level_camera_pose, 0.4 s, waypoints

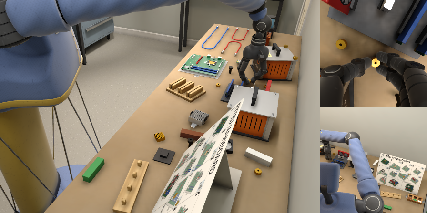R 430 635 1141, 0 100 0, -100 0 4, 8, tips 0 -15 175, 15 14 177, -15 16 178. Base. Camera 662, 0 57 82, 100 -1 0
R607659535500600500400500504008t500500500i500500500m500500500 B500500500

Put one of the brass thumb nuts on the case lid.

R607647528500600500403500475000t500507497i500495498m500493498
